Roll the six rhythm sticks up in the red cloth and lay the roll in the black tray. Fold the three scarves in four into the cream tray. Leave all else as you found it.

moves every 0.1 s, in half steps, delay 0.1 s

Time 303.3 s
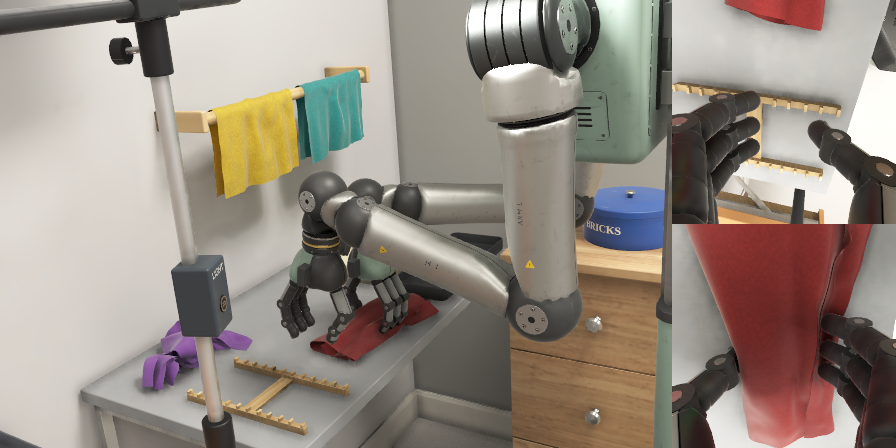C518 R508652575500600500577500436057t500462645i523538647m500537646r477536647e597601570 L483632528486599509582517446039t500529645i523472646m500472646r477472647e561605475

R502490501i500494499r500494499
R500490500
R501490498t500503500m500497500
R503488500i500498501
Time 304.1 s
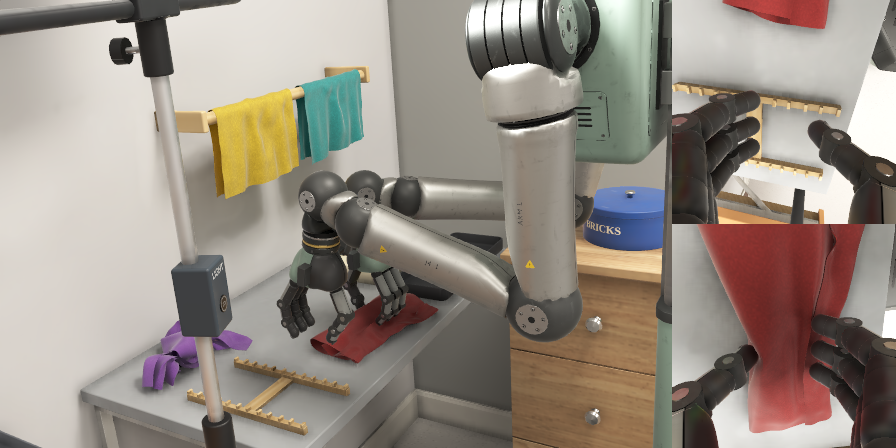C518 R508648575500600500578500437043t500469644i523530647m500530646r477529647e597601570 L483632528486599509582517446039t500529645i523472646m500472646r477472647e561605475

R503482500500494500500t500496500i500503500m500503500r500505500
R503484500500494500500t500494500i500505500m500506500r500507500
R503490500t500495500m500505500e499500504
Re500500507
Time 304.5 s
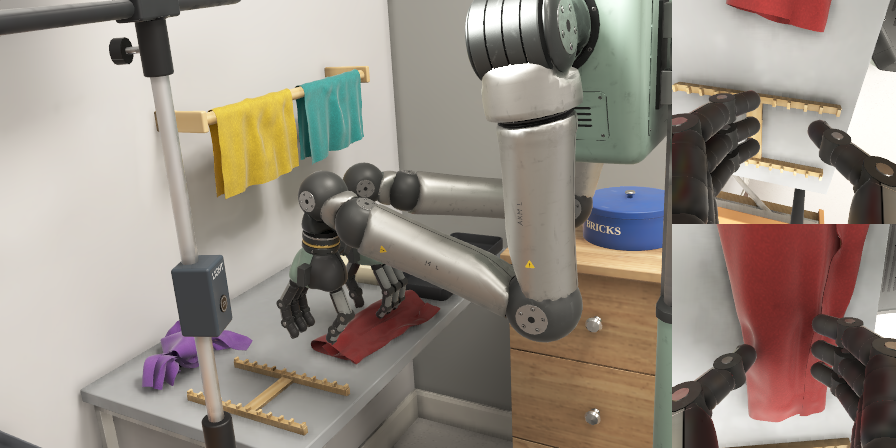C518 R508644575500600500581500441047t500467645i523532647m500532646r477531647e596601569 L483632528486599509582517446039t500529645i523472646m500472646r477472647e561605475

hold
hold
hold
R500498500500502500500t500499500m500501500
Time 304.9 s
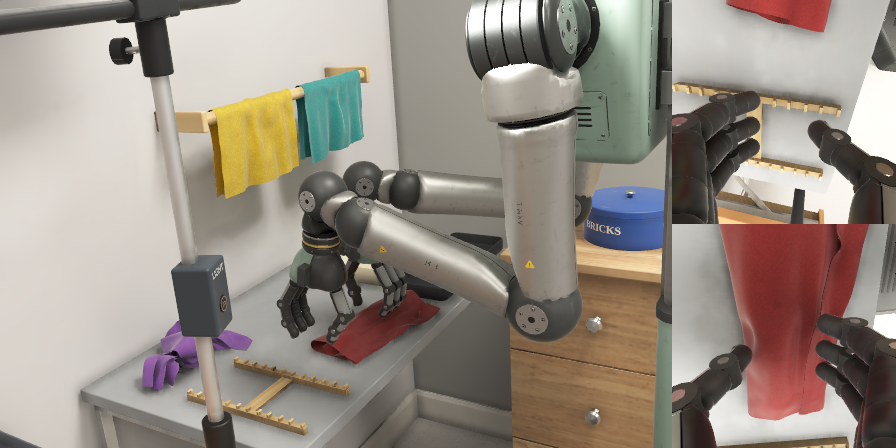C518 R508644575500600500581500441053t500464645i523535647m500534646r477535647e596601570 L483632528486599509582517446039t500529645i523472646m500472646r477472647e561605475

R500500500500504500500t500496500i500504500m500504500r500504500
R499502502500506500500t500492500i500507500m500508500r500508500
R498502503500506500500t500490500i500510500m500510500r500510500
R496500502499508502500t500488500i500511500m500511500r500511500
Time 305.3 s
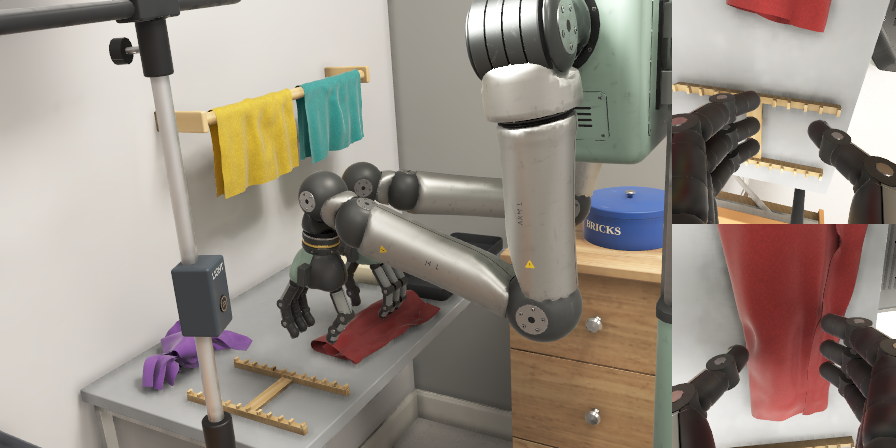C518 R508644576501600500579499438065t500458645i523541647m500541647r477541647e595601571 L483632528486599509582517446039t500529645i523472646m500472646r477472647e561605475

R496502502500508503500
R499508502
R502514501500502500500
R503516500
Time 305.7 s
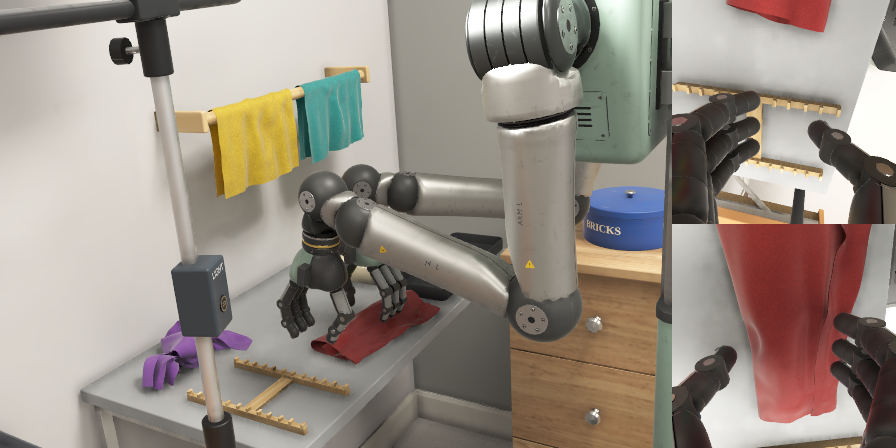C518 R507646576500600500576500435080t500450645i523548647m500548647r477548647e595601571 L483632528486599509582517446039t500529645i523472646m500472646r477472647e561605475

R501516498
R501516498
R503516500
R502516501
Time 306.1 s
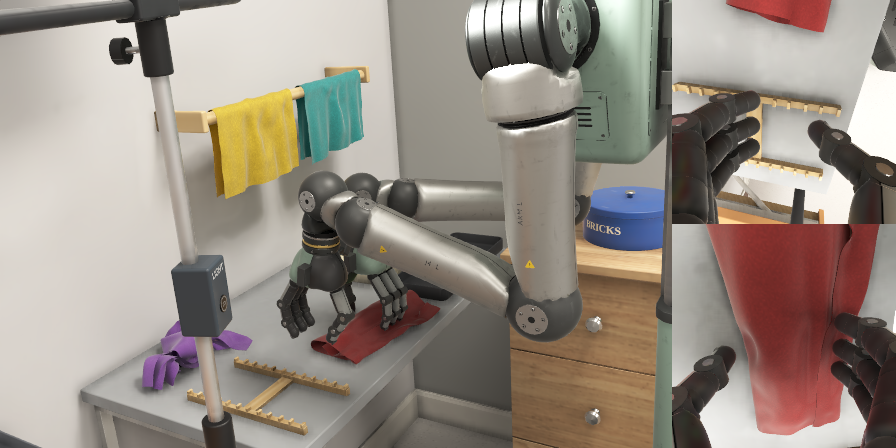C518 R507650576500600500576500435081t500449645i523548647m500548646r477548647e596601571 L483632528486599509582517446039t500529645i523472646m500472646r477472647e561605475

R502516501
R503512500
R503508500
R500504500
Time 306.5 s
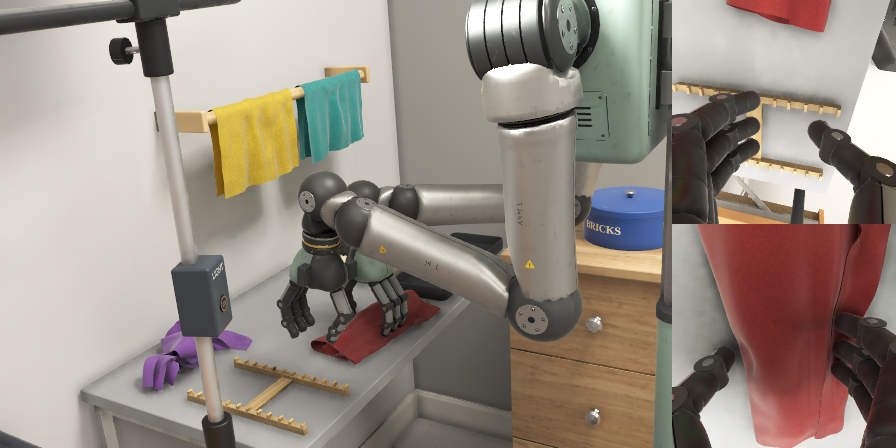C518 R507653576500600500576500435081t500449645i523548647m500548646r477548647e596601571 L483632528486599509582517446039t500529645i523472646m500472646r477472647e561605475

hold
hold
R503498500
hold
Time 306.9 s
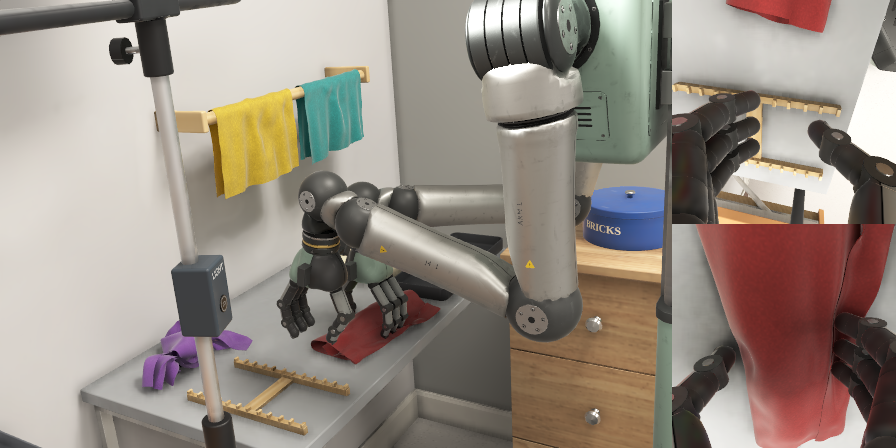C518 R507653576500600500576500435081t500449645i523549647m500549646r477549647e596601571 L483632528486599509582517446039t500529645i523472646m500472646r477472647e561605475

Rt500505500i500497500m500496500r500497500
Rt500507500i500495500m500495500r500495500
Rt500506500m500495500
Rt500503500i500495500m500495500r500495500
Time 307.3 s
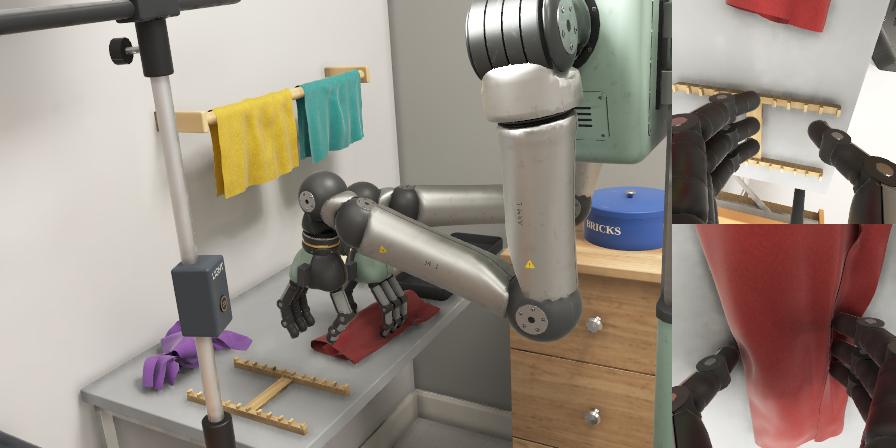C518 R507653576500600500576500435074t500454645i523546647m500545646r477546647e596601571 L483632528486599509582517446039t500529645i523472646m500472646r477472647e561605475

Ri500495500m500495500r500495500
Rt500501500i500495500m500495500r500495500
Rt500504500i500495500m500495500r500495500
Rt500505500i500495500m500495500r500495500
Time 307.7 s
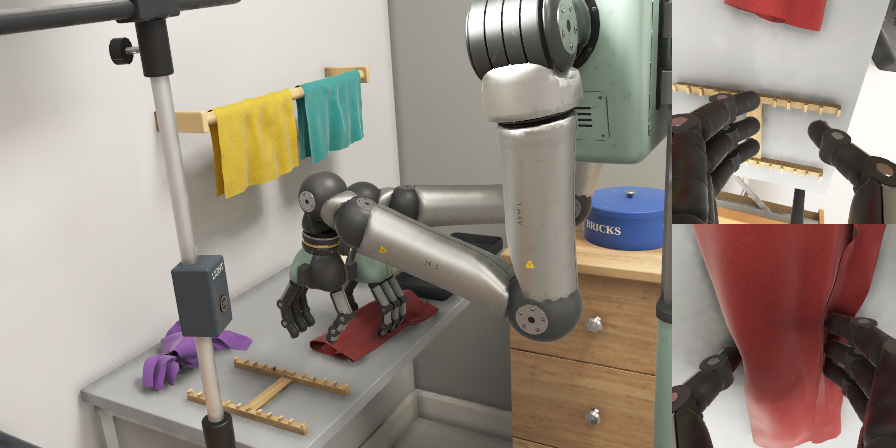C518 R507653576500600500576500435067t500455645i523541647m500540646r477541647e596601571 L483632528486599509582517446039t500529645i523472646m500472646r477472647e561605475

Rt500505500i500495500m500495500r500495500
Rt500505500i500495500m500495500r500495500
Ri500495500m500495500r500495500
Rt500501500i500495500m500495500r500495500
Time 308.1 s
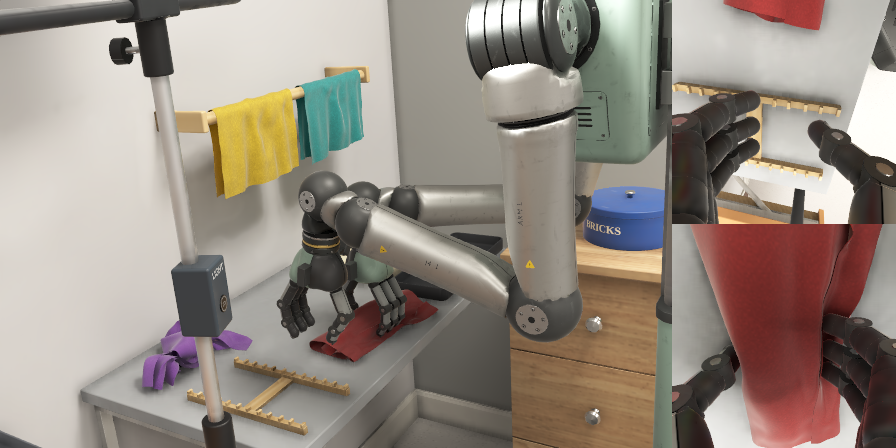C518 R507653576500600500576500435063t500457645i523537647m500538647r477537647e596601571 L483632528486599509582517446039t500529645i523472646m500472646r477472647e561605475

Ri500495500m500495500r500495500
Rt500501500i500495500m500495500r500495500
Rt500501500i500495500m500495500r500494500
Rt500501500i500494500m500495500
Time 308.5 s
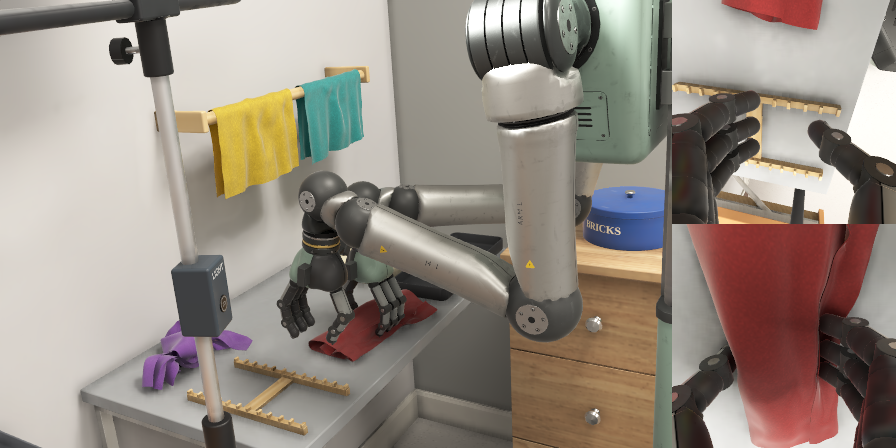C518 R507653576500600500576500435064t500454645i523535647m500535647r477535647e596601571 L483632528486599509582517446039t500529645i523472646m500472646r477472647e561605475

Rt500501500m500495500r500494500
Rt500501500i500494500m500495500r500494500
Rt500501500i500494499m500494500r500494499
Rt500501500i500494499r500493499
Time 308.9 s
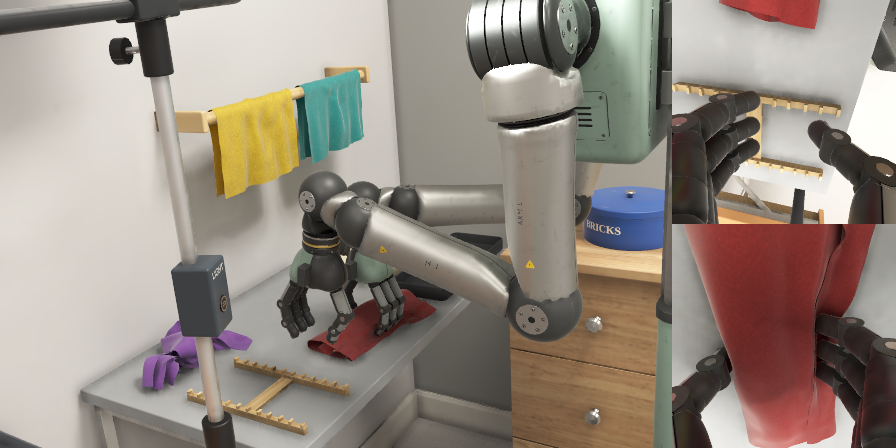C518 R507653576500600500576500435063t500451645i523532647m500532647r477532647e596601571 L483632528486599509582517446039t500529645i523472646m500472646r477472647e561605475

Ri500494499m500494499
Rm500494499r500494499
Rt500503500i500494499m500494499r500494499
Ri500494500
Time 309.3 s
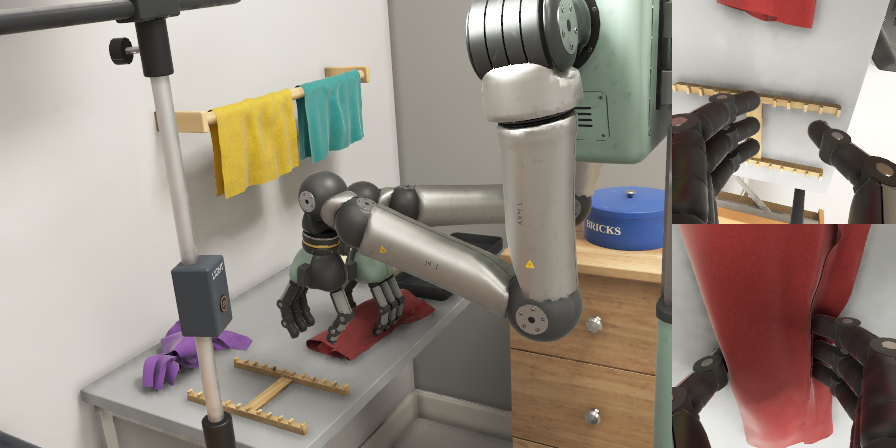C518 R507653576500600500576500435063t500449645i523529647m500530647r477529647e596601571 L483632528486599509582517446039t500529645i523472646m500472646r477472647e561605475

Rr500494500
Ri500494500m500495500
Rt500504501i500493500m500495500r500494500
Ri500493499m500494500r500493499
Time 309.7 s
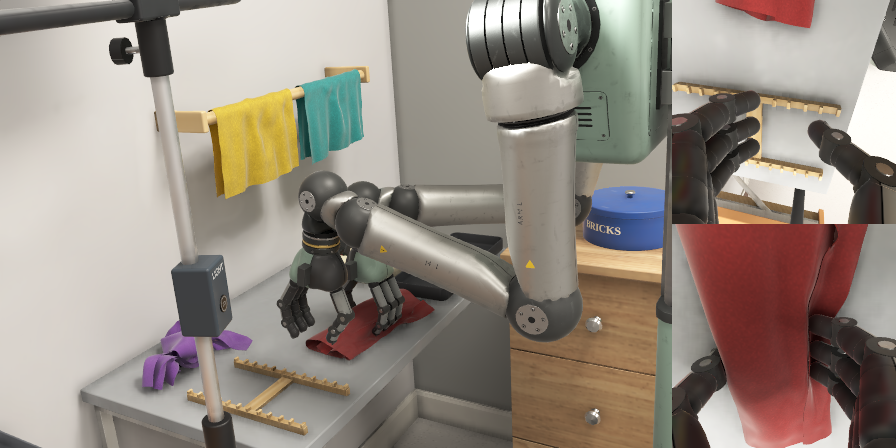C518 R507653576500600500576500435063t500447644i523527648m500528647r477527648e596601571 L483632528486599509582517446039t500529645i523472646m500472646r477472647e561605475

Ri500492499m500494499r500493499
Rt500505500i500492499m500493499r500492499
Ri500496499
Ri500498499m500493499r500498499
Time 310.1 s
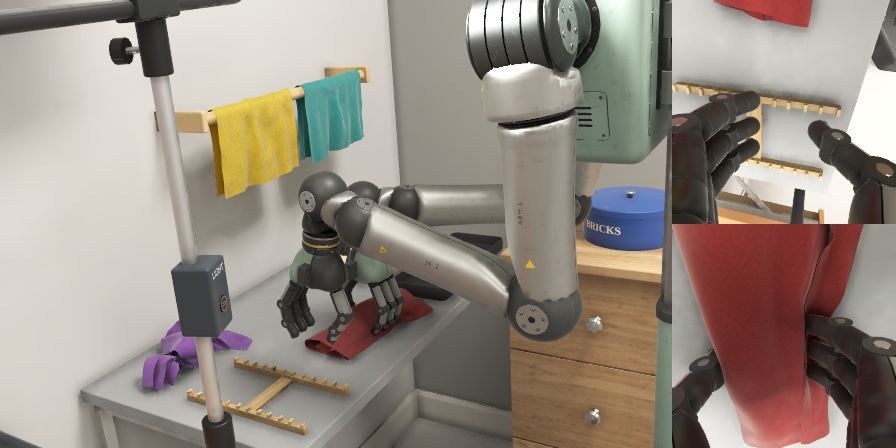C518 R507653576500600500576500435062t500444644i523524648m500525647r477524648e596601571 L483632528486599509582517446039t500529645i523472646m500472646r477472647e561605475

hold
Rt500509501i500496499m500497499r500496499
Rt500515501i500493498m500494498r500493498
Rt500521500i500490497m500491497r500490497
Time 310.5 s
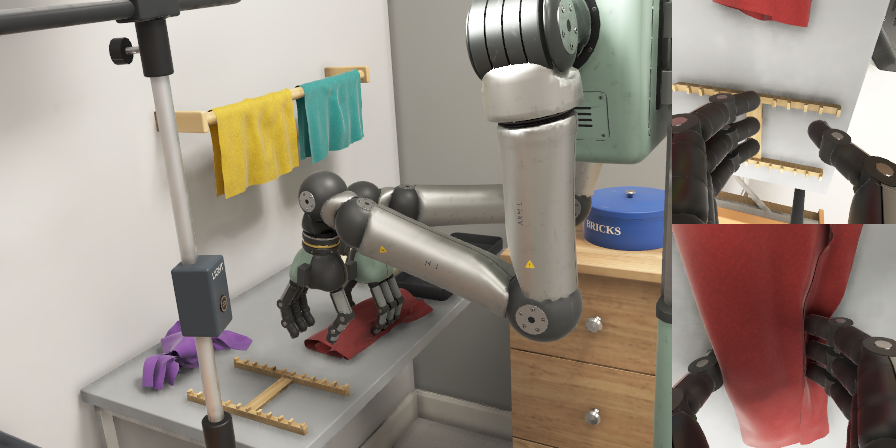C518 R507653576500600500576500435062t500445644i523525647m500525647r477525647e596601571 L483632528486599509582517446039t500529645i523472646m500472646r477472647e561605475

Rt500523499i500489497m500490497r500489497
hold
Rt500522500
Rt500516500i500492498m500493498r500492498
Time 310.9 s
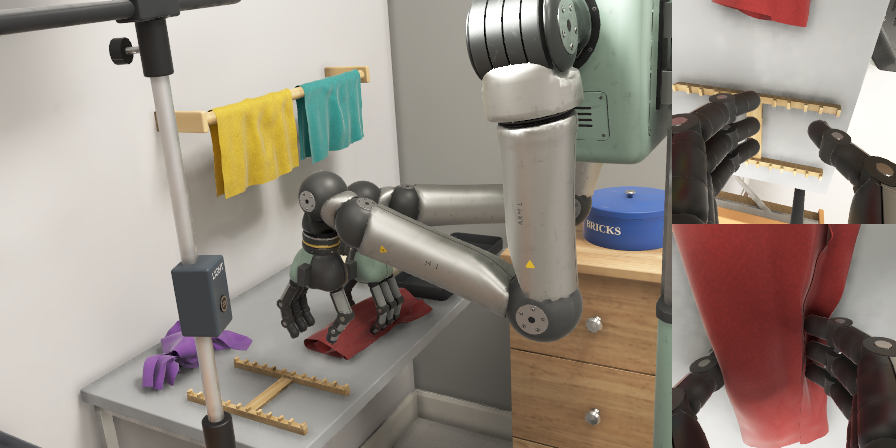C518 R507653576500600500576500435060t500446644i523524647m500524647r477524647e596601571 L483632528486599509582517446039t500529645i523472646m500472646r477472647e561605475

Rt500511501i500495499m500495499r500494499
Rt500505500i500497500m500497500r500496500
Rt500506500i500496500
Rt500508500m500496500
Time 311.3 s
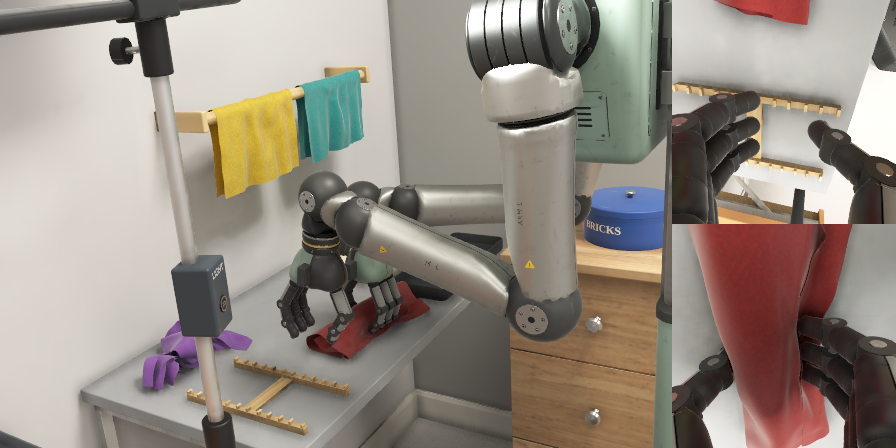C518 R507653576500600500576500435047t500455645i523519646m500519646r477519646e596601571 L483632528486599509582517446039t500529645i523472646m500472646r477472647e561605475

Rt500509500i500495499r500495499
Rt500510499i500494498m500495499r500494498
Rt500512499
Rt500513499i500494498m500494498r500493498
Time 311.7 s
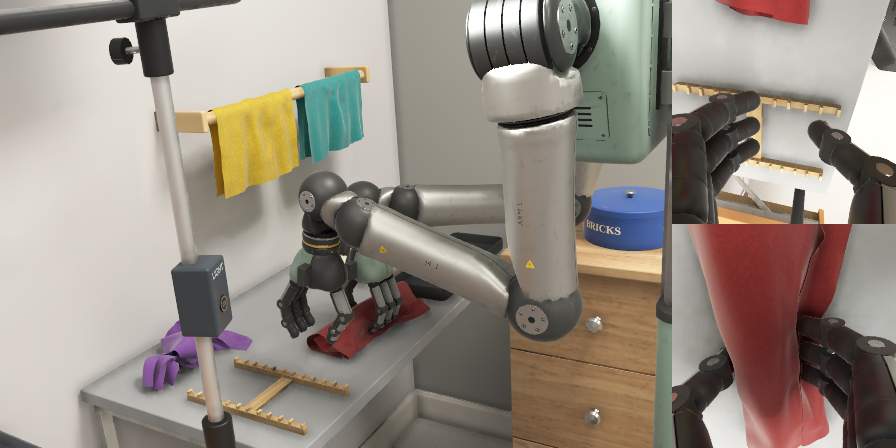C518 R507653576500600500576500435046t500455645i523518646m500519646r477518646e596601571 L483632528486599509582517446039t500529645i523472646m500472646r477472647e561605475

Ri500493498
Rt500514499m500494498r500493498
R503500500t500515498i500493498m500493498r500492498
R503500500t500516498i500492498
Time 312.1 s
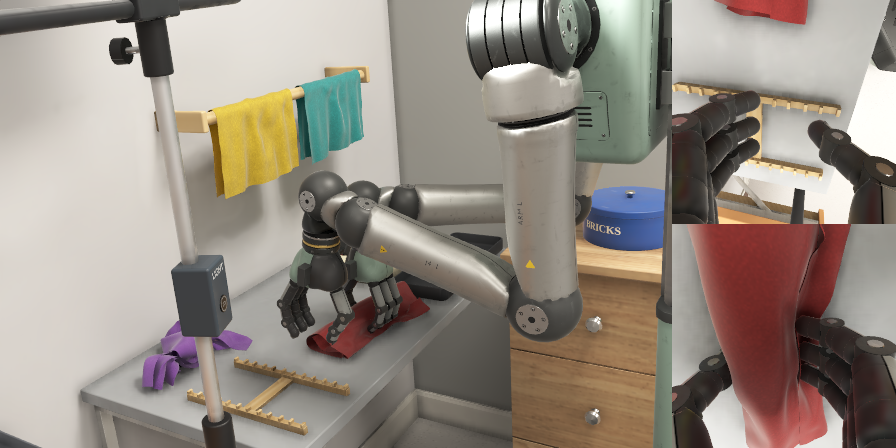C518 R507653576500600500576500435045t500455645i523518646m500518646r477518646e596601571 L483632528486599509582517446039t500529645i523472646m500472646r477472647e561605475

R503498500t500517498r500492498
R503496500t500512500i500494499m500495500r500494499
R503496500t500509500i500496499m500497500r500495499
R503496500t500510500i500495499m500496500r500495499
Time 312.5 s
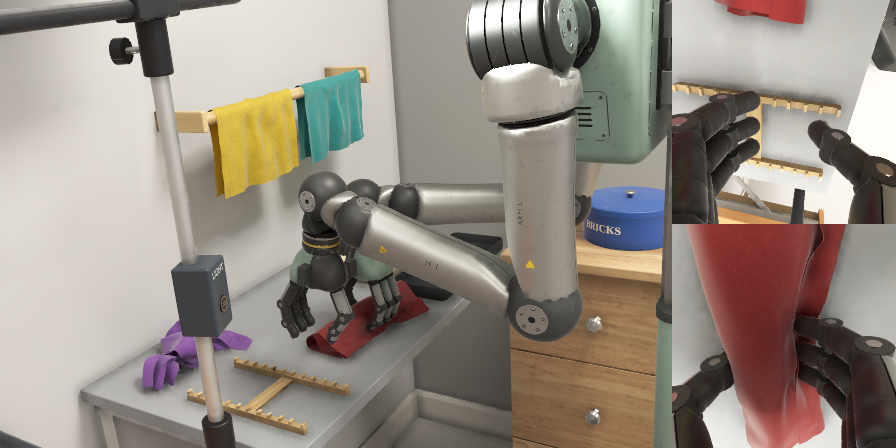C518 R507652576500600500576500435043t500456645i523517646m500517646r477517646e596601571 L483632528486599509582517446039t500529645i523472646m500472646r477472647e561605475

R503496500t500511500i500494499m500495499r500494499
R503496500t500510499
R503494500t500505499i500496499m500498499r500496499
Rt500505499i500496499m500498499r500496499
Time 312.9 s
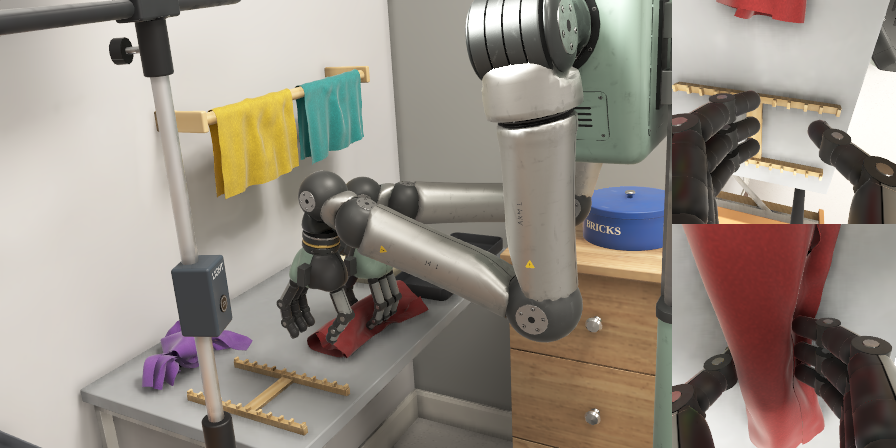C518 R507651576500600500576500435037t500460645i523515646m500514646r477514646e596601571 L483632528486599509582517446039t500529645i523472646m500472646r477472647e561605475

R502496501t500505500i500496499m500497500r500496499
R502494501t500506500r500496499
R503492500t500507500i500496499m500497500r500496499
R501492498t500507499i500495499m500496499r500495499
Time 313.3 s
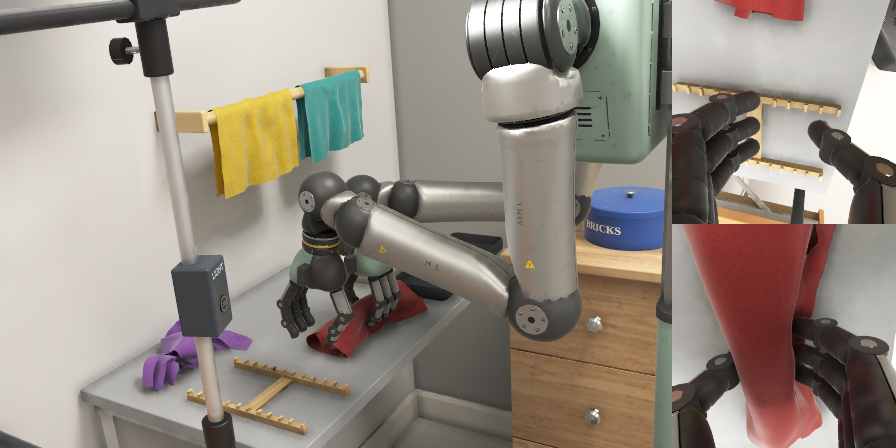C518 R507650576500600500576500435032t500463645i523512646m500512646r477512646e596601571 L483632528486599509582517446039t500529645i523472646m500472646r477472647e561605475

R500494500t500508499i500494499m500496499r500495499
R500494500t500508499i500494499m500495499r500494499
R503494500t500509499i500494499m500495499r500494499
R503494500t500510498i500493498m500495499r500493498
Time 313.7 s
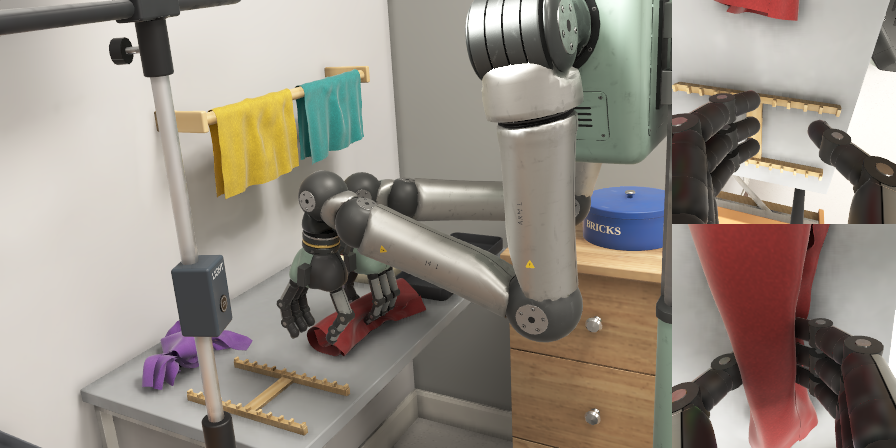C518 R507649576500600500576500435025t500467644i523509646m500509645r477509646e596601571 L483632528486599509582517446039t500529645i523472646m500472646r477472647e561605475

R502494501t500510498i500493498m500494499r500493498
R502494501t500510498i500493498m500494499r500493498
R503494500t500510498i500493499m500494499r500493499
R503494500t500511497i500493498m500494498r500493498
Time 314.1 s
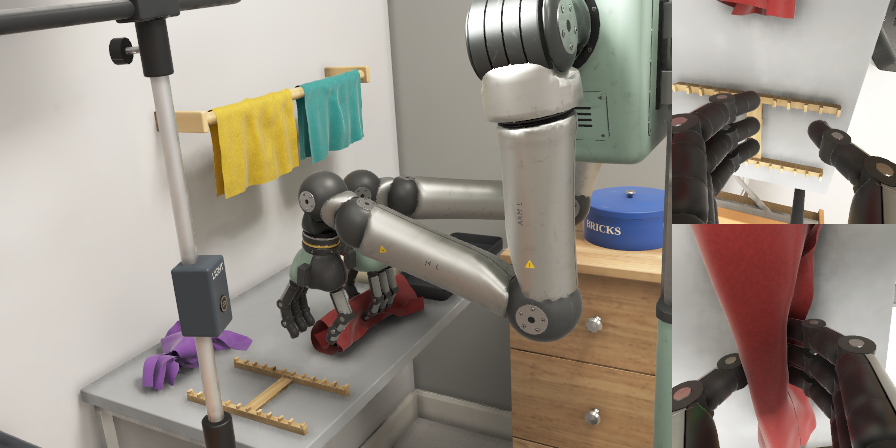C518 R507648576500600500576500435014t500473644i523504645m500504645r477504645e595601571 L483632528486599509582517446039t500529645i523472646m500472646r477472647e561605475

R501494498t500511497i500493498m500494498r500493498
R501492498i500493498m500494498r500493498
R501492498t500511497m500494498
R502492501m500494498r500493497
